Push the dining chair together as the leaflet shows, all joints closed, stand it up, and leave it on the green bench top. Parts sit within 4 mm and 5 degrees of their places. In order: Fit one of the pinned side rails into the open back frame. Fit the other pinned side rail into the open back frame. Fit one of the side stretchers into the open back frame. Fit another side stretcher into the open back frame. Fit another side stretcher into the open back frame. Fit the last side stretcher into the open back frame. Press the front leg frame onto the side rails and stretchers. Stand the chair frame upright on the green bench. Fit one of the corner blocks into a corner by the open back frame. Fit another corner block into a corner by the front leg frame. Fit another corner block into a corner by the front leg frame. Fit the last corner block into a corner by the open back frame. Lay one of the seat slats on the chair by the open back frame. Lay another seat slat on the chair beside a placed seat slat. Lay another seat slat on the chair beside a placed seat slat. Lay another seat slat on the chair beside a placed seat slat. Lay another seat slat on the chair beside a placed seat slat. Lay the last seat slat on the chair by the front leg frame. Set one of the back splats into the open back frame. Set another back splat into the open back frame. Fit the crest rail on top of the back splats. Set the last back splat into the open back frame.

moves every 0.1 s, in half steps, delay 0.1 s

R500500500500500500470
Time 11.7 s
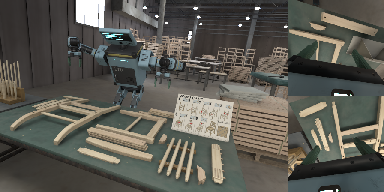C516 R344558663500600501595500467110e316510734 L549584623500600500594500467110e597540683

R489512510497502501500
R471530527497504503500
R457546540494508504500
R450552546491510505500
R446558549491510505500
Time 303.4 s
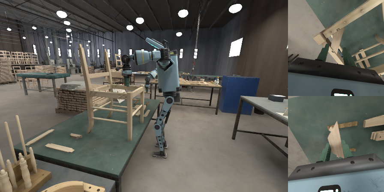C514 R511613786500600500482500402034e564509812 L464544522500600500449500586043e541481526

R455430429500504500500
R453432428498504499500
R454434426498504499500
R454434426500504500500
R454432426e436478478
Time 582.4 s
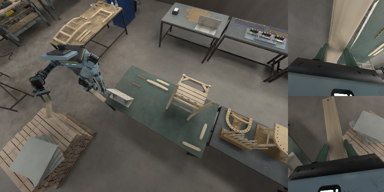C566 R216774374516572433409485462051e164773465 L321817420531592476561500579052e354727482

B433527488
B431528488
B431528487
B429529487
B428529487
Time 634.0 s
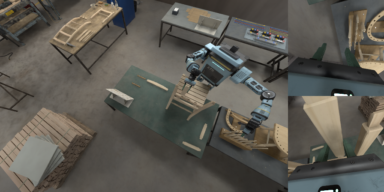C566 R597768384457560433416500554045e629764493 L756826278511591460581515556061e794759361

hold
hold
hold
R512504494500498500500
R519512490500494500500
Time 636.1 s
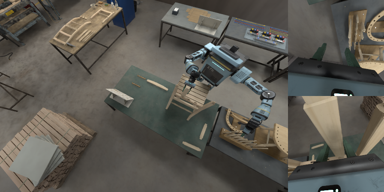C566 R600777384458560432414499552045e627769494 L756826278511591460581515556061e794759361

R500508502
R500508502
R502506502
R502508500
R502508500
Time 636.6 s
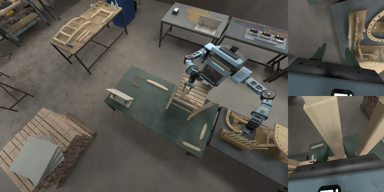C566 R600779384458560432414499552045e626770495 L756826278511591460581515556061e794759361

R500508500
R500510500
R500510500
R502510502
R502510502
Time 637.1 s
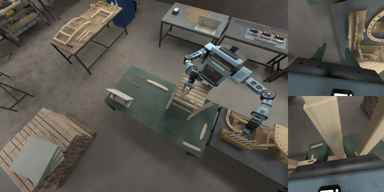C566 R600782384458560432414499552045e625772495 L756826278511591460581515556061e794759361

R500510500
R500510500
R500510500
R500510502
R500508500
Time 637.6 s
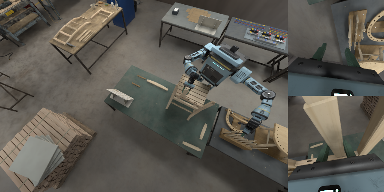C566 R600785385458560432414499552045e625773496 L756826278511591460581515556061e794759361

R500506500
hold
hold
R500500500500500500500
hold
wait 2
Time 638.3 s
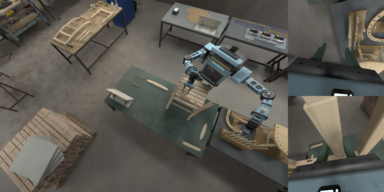C566 R600785385458560432415500552045e624774496 L756826278511591460581515556061e794759361

hold
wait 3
R500500500500500500518 L502508529500500500510
L503516558
L504520573498504502500
L502520570496508501500
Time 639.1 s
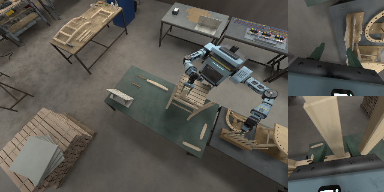C566 R600785385458560432414500552063e624774496 L757828288510591459582516555071e803760364

R505498505 L502520564495508503500
R508494512502500500500 L499518557493510503500
R515482526 L497514551493510503500e545532520
R523470536 L496512546494512501500e530496521
R523464542 L498514553490516500500e523462526
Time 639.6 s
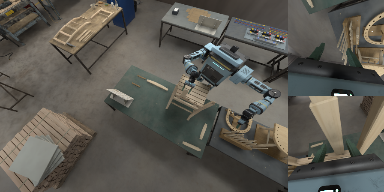C566 R604780390458560432414499552063e622772500 L757833302504588453586521546071e817767370

R522472540500500498500 L501522560488520499500
R515474524 L498524553484524498500
L493532541484530496500
L483544519487534495500
L474550498488534491500
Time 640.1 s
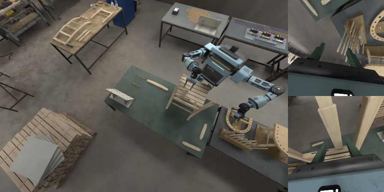C566 R607776395459561432415500552063e621770504 L755840314493581441595524520071e821760374

L465560484488534489500
R500500500 L459568474488534489500
L455578471490532491500
L451586472492532492500
L448592476492530492500
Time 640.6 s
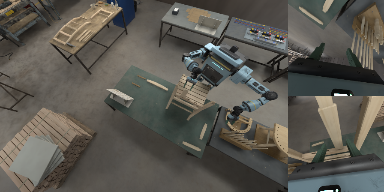C566 R607776395459561432414500552063e621770504 L744860308481576438598515488071e819785368

L447592480490528491500
L446594484490528491500
L448594486491526494500
L447594490493524494500
L448592494491522494500
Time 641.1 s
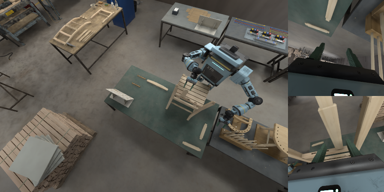C566 R607776395458561432415500552063e621770504 L730885304471573438593506463071e810816371

L449590497491522496500
L451590501493520496500
L454584502495516497500
L458580503496510499500
L462578504496504499500
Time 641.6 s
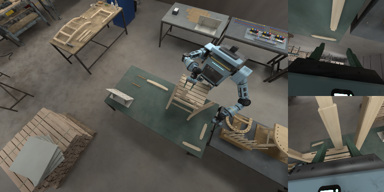C566 R607776395458561432415499552063e621770504 L717908304463570439586501449071e795835376

L466568505498502500500
L480542506
L494514501
hold
hold
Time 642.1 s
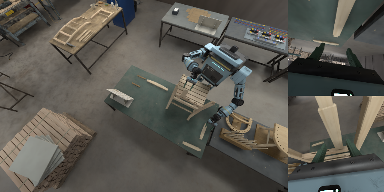C566 R607776395459561432414500552063e621770504 L712918305462570439585500448071e786841379

R498504500 L502502500
R495524497502500498500e491526494 L507520506502500498500e501518506
R493550494503500497500e479558485 L510544509503500497500e503548515
R495568495503500497500e470580481 L510564509503500497500e503572521
R498556500e469576485 L500554500e501576521
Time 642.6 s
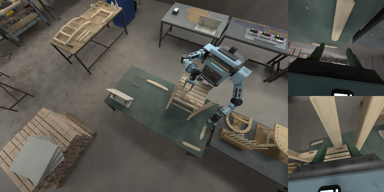C566 R605787394460563434414501552063e617781501 L714928307464572440585499448071e786850382

R503532503e474562488 L495536493e500570518
R505526503497500503500e480556489 L493530494498500502500e500566518
R505516503e482546488 L492520492497500503500e503562515
R503500505497500503500e488530489 L490504491497500503500e503552515
R503488503e495510493 L494492492497500503500e501528513
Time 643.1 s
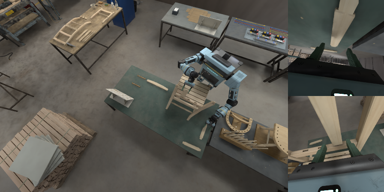C566 R606794395459561432414500552063e611795498 L713935305463570439585500448071e787867386

L497492497e499506506
L500500500
hold
hold
R500502500 L497512497
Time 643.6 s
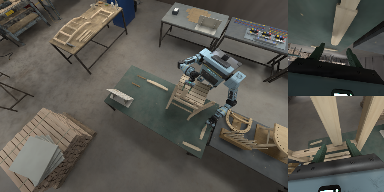C566 R607792395459560432414499552063e612795498 L712934305462570439585500448071e787868387

L494532488
L491546484
L489548483500498500500
R500502500 L489546483
L491544486
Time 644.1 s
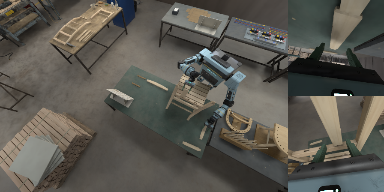C566 R607792395459560432414499552063e612795498 L710944301463569438586500448071e776870385

L493538486
L494532490
L495520493
hold
L498502498
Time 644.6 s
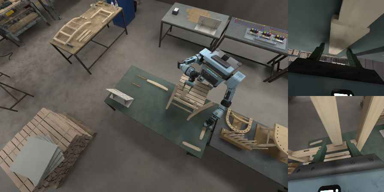C566 R607792395459560432414499552063e612795498 L709950299463569438586500448071e768869384

R500500500
hold
hold
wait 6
L502498500
L506478508
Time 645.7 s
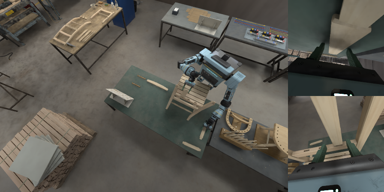C566 R607792395459560432414499552063e612795498 L709950299463569438586500449071e768869384

L511456515
L514446520
L514446520
L511450517
L509458514
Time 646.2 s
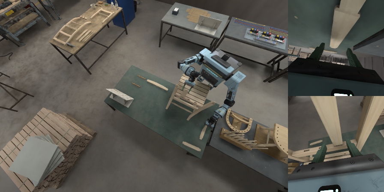C566 R607792395459560432414500552063e612795498 L712937303463569438586500448071e783869387

L506474510
hold
hold
hold
hold
L494520492498502500500
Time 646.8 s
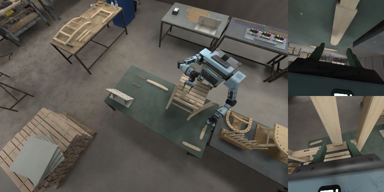C566 R607792395459561432414499552063e612795498 L713933304463569438586500448071e786868387

L489538485
L487546483
L488546481
L489546483
L491542484
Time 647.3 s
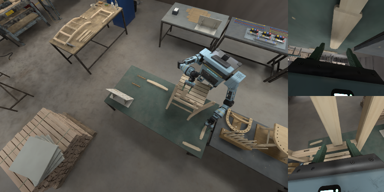C566 R607792395459560432414499552063e612795498 L710944300462569438585500448071e774870385

L492534488
L494524490
L497514495
hold
L500504498500500500460
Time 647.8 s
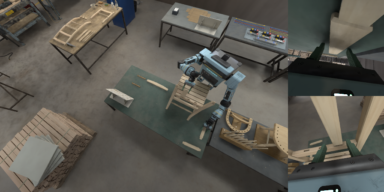C566 R607792395459560432414499552063e612795498 L708950298462569438585500448071e767869383

L500504498500500500460
L500504498500500500460
L500504500500500498460
L500504500500500498490
L500504500500500500490
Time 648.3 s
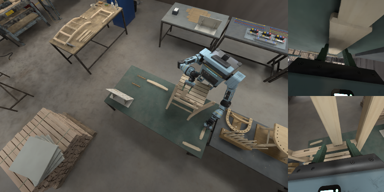C566 R607792395459560432414500552063e612795498 L708950298462569438585500447045e767869383

L500504500500500500490
hold
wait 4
L500482500
L500458500
L500434498
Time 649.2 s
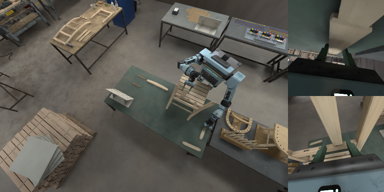C566 R607792395459561432414499552063e611795498 L708946298462569438585500447045e771869384

L502424500
L502424502497508493500
L503428503494516488500
L506436508491522484500
L508440510490528479500e551454466
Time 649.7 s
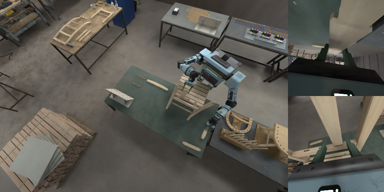C566 R607792395459560432414500552063e612795498 L709927299461569439579491440045e785863380

L508440512491530477500e546446461
L508436512491530477500
L507436514491530477500
L507436514491530477500
L509432514491530477500
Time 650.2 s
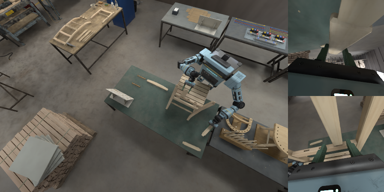C566 R607792395459560432414499552063e612795498 L711910303460573444555470422045e797848371

L509430514491528477500
L509426516491530477500
L509426516491530477500
L509424516491528477500
L508422518489528477500
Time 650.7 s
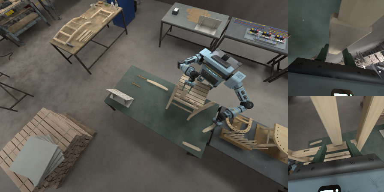C566 R607792395459560432414499552063e612795498 L714890307461576448525454415045e804830364

L510420519489530477500
L510420519491530477500
L510418519491530477500
L510420521491528477500
L510418521489528477500
